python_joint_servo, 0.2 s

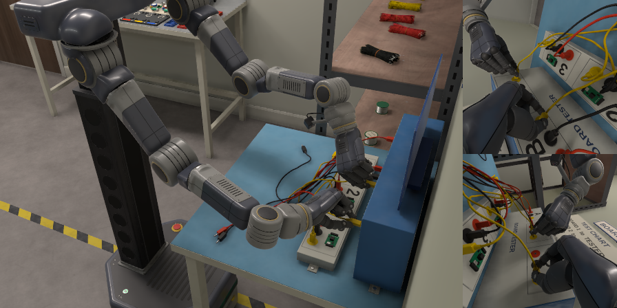R joints 12 50 15 37 66 -76 -134, 708 -181 135, 71 34 -61, -6 90 43, 0, tips 16 39 123, 16 59 126, 7 45 64, -10 43 57, -22 41 51. L joints -16 59 -9 42 20 -60 -87, 712 -33 139, 64 21 -73, -2 96 26, 0, tips 15 -38 123, 16 -57 125, 7 -45 64, -10 -43 57, -21 -42 52. Torso joints 613. Base. Camera 850 -964 896, -39 70 -59, 89 45 -5
right.servo_j([0.201, 0.878, 0.258, 0.639, 1.147, -1.331, -2.338])
right.gripper.move(0.000)
right.move_thumb(0.016, 0.039, 0.123)
right.move_index(0.016, 0.059, 0.126)
right.move_middle(0.007, 0.045, 0.064)
right.move_ring(-0.010, 0.043, 0.057)
right.move_little(-0.022, 0.041, 0.051)
left.servo_j([-0.283, 1.023, -0.161, 0.729, 0.346, -1.040, -1.524])
left.gripper.move(0.000)
left.move_thumb(0.015, -0.038, 0.123)
left.move_index(0.016, -0.057, 0.125)
left.move_middle(0.007, -0.045, 0.064)
left.move_ring(-0.010, -0.043, 0.057)
left.move_little(-0.021, -0.042, 0.052)
torso.move(0.613)
base.move(0.000, 0.000, 0.000)

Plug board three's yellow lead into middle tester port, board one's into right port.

right.servo_j([0.213, 0.921, 0.259, 0.559, 1.147, -1.315, -2.372])
right.move_thumb(0.021, 0.078, 0.099)
right.move_index(0.026, 0.015, 0.098)
right.move_middle(0.007, 0.045, 0.063)
right.move_ring(-0.011, 0.043, 0.056)
right.move_little(-0.021, 0.041, 0.051)
left.servo_j([-0.276, 1.055, -0.155, 0.669, 0.358, -1.014, -1.550])
left.move_thumb(0.021, -0.077, 0.100)
left.move_index(0.024, -0.019, 0.100)
left.move_middle(0.007, -0.045, 0.063)
left.move_ring(-0.011, -0.043, 0.056)
left.move_little(-0.022, -0.042, 0.051)
